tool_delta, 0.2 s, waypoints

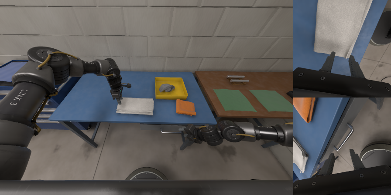R 249 654 270, -32 85 42, 64 52 -57, 44. L -199 567 480, 0 100 -1, -1 -1 -100, 40. Base. Head 0 48. Camera 1516, 0 74 67, 100 0 0

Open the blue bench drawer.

R486504530520503520500 L500499501 B500500500
